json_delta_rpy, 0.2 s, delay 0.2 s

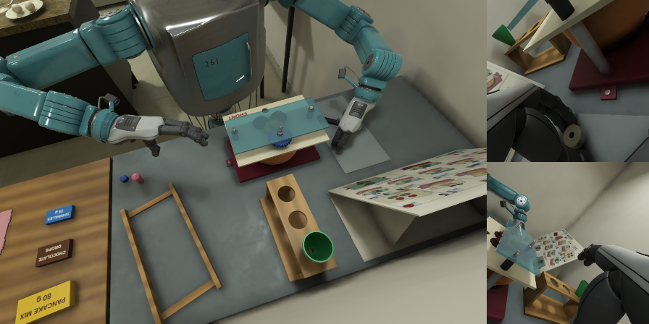R 423 -252 202, 33 38 -87, 56 66 50, 96, tips 15 -36 107, 21 130 107, 4 131 108. L 528 187 19, 0 0 -100, -50 86 1, 35, tips 15 -20 125, 24 -70 125, 6 -70 125. Base. Camera 741 -244 603, -46 20 -87, 52 85 -8

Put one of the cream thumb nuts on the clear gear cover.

{"left": {"grip": 0.10, "thumb": {"thumb_x": 0.0, "thumb_y": -1.6, "thumb_z": -0.3}, "index": {"index_x": 0.0, "index_y": 3.1, "index_z": 0.0}, "middle": {"middle_x": 0.0, "middle_y": 3.0, "middle_z": 0.0}}}
